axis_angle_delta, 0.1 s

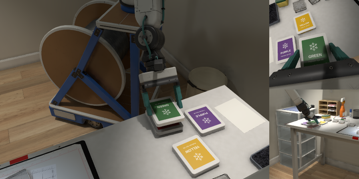R 560 -714 56, 40 -53 -75, -80 -60 0, 93. Camera 658 -1279 607, -25 72 -64, 95 33 0

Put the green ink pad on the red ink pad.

position: 0.0 0.0 -0.3; rotation: -0.41 -0.33 0.85 0.1; gripper: 8.8
